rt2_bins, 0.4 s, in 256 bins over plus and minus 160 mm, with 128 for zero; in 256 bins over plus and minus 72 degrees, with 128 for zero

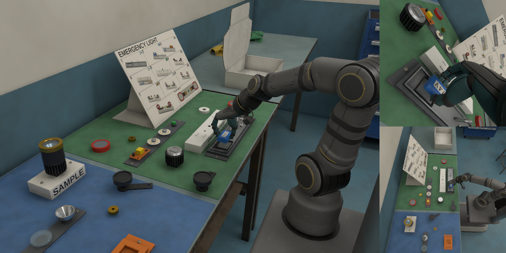R 367 -141 830, 0 -17 -99, 100 -2 0, 30, tips 13 18 105, 20 60 105, 5 60 105. Base. Camera 59 757 1357, 38 -80 -47, -90 -44 1

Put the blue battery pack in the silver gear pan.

0 129 128 113 129 128 128 207 128 128 128 128 128 128 128 128 128 128 128 128
